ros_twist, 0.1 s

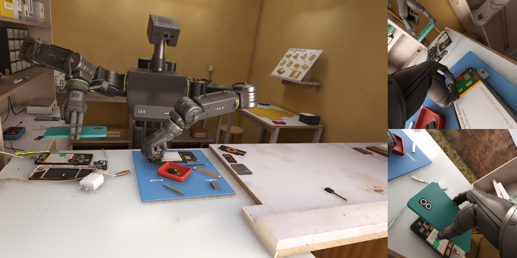R 518 -239 103, 2 -8 -100, 99 14 1, 72, tips 13 -2 105, 19 82 105, 5 82 106, -9 36 47, -19 35 43. L 511 -9 12, 0 0 -100, -15 99 0, 0, tips 15 -31 91, 18 -48 92, 6 -38 53, -8 -36 48, -19 -35 43. Base. Camera 1260 -37 375, -93 19 -31, 16 98 12

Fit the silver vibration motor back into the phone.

right_twist: {linear: {x: 0.000, y: 0.000, z: 0.000}, angular: {x: 0.00, y: 0.00, z: 0.00}}
right_gripper: {position: 0.057}
right_thumb: {thumb_x: 0.000, thumb_y: 0.000, thumb_z: 0.000}
right_index: {index_x: 0.000, index_y: 0.000, index_z: 0.000}
right_middle: {middle_x: 0.000, middle_y: 0.000, middle_z: 0.000}
right_ring: {ring_x: 0.000, ring_y: 0.000, ring_z: 0.000}
right_little: {little_x: 0.000, little_y: 0.000, little_z: 0.000}
left_twist: {linear: {x: -0.004, y: 0.001, z: -0.020}, angular: {x: 0.00, y: 0.00, z: 0.00}}
left_gripper: {position: 0.000}
left_thumb: {thumb_x: 0.000, thumb_y: 0.000, thumb_z: 0.000}
left_index: {index_x: 0.000, index_y: 0.000, index_z: 0.000}
left_middle: {middle_x: 0.000, middle_y: 0.000, middle_z: 0.000}
left_ring: {ring_x: 0.000, ring_y: 0.000, ring_z: 0.000}
left_little: {little_x: 0.000, little_y: 0.000, little_z: 0.000}
cmd_vel: {linear: {x: 0.000, y: 0.000}, angular: {z: 0.00}}
